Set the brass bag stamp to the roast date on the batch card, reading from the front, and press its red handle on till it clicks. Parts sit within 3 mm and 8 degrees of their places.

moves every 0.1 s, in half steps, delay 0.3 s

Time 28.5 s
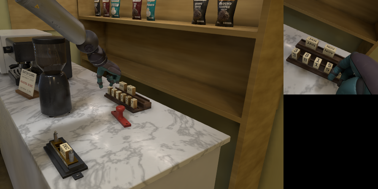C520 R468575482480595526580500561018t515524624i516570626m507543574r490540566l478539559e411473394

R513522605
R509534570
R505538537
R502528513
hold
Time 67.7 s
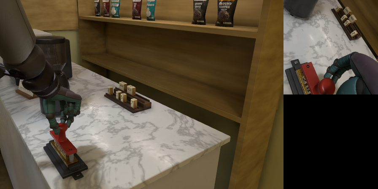C520 R449577391500600500528500596026t515525624i525566625m507565624r490543556l478542551e450456309

hold
hold
hold
R498502499
R498504499
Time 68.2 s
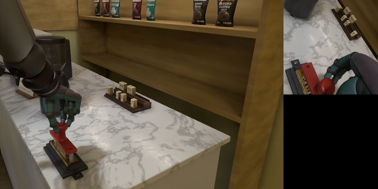C520 R449576391500600500528500596025t515526624i525566625m505565625r490543556l478542551e449455309

R499506497
R499504497t503531489i497484495m500486494
Rt501511498i499494499m500495499
Rt500499500i500501500m500501500
Rt500497500i500503500m500503500
Rt500496500i500505500m500505500
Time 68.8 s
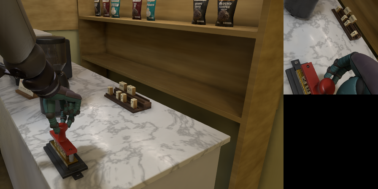C520 R449577391500600500527500596025t515525624i525566625m505565625r490543556l478542551e450456309

Rt500486499i500516499m500517500r500498504l501498504
Rt500488500i499513500m500514501r500499503l500499503
R499500497t500494500i499507500m501508500r500498506l501498505
Rr500499504l500500503
Rr500500504l500500503
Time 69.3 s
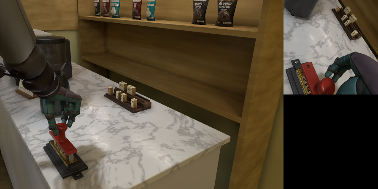C520 R449577391500600500527500596041t515518624i525575625m505573625r490542557l478541552e450456309

R499498497r500500502l500500502
R498490499r500500502
R498476499r500500502l501500501
R498452499r500500502l501500501
R496430499
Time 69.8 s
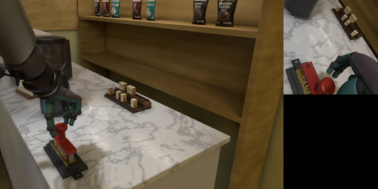C520 R449578391500600500527500596055t515512624i524582625m506581625r490541564l478540558e450456309

R496414499r500499501
R497412497l500499501
R499426497
R499446497
hold
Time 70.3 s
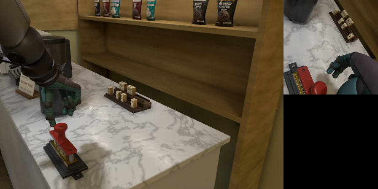C520 R449568391500600500527500596055t515512624i524582625m506581625r490541566l479540559e436446311

R501486498
hold
hold
hold
hold
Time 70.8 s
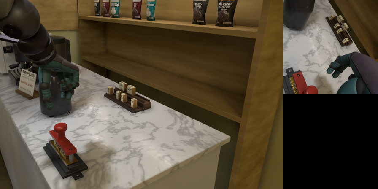C520 R448558391500600500527500596055t515512624i524582625m506581625r490540566l478539560e418438313

hold
R498500499
R497500501
hold
R500500500
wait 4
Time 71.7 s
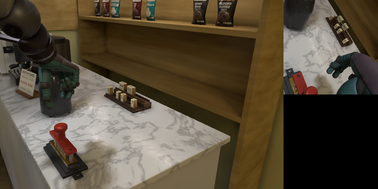C520 R448558391500600500527500596055t515512624i524582625m506581625r490540566l478539560e418438313

hold
hold
hold
hold
hold
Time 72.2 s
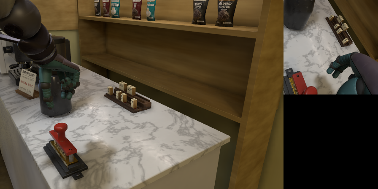C520 R449558391500600500527500596055t515512624i524582625m506581625r490540566l478539560e419438313

hold
hold
hold
hold
hold
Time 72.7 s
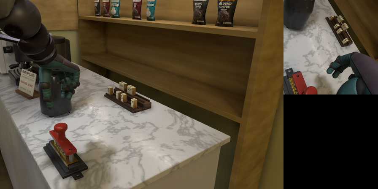C520 R449558391500600500527500596055t515512624i524582625m506581625r490540566l478539560e419438313

done
